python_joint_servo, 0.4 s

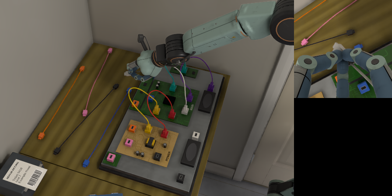R joints 3 45 81 144 -10 3, 746 -68 977, 65 -14 -75, -70 -51 -51, 0, tips 0 -8 146, 7 2 147, -7 3 146. Torso joints 306. Base. Camera 408 782 1907, 21 -61 -76, -95 -32 0
arm.servo_j([0.055, 0.782, 1.407, 2.513, -0.173, 0.046])
arm.gripper.move(0.000)
arm.move_thumb(0.000, -0.008, 0.146)
arm.move_index(0.007, 0.002, 0.147)
arm.move_middle(-0.007, 0.003, 0.146)
torso.move(0.306)
base.move(0.000, 0.000, 0.000)

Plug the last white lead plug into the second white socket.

arm.servo_j([-0.007, 0.597, 1.636, 2.065, -0.237, 0.021])
arm.move_thumb(0.000, -0.004, 0.144)
arm.move_index(-0.001, 0.000, 0.143)
arm.move_middle(0.000, -0.001, 0.142)
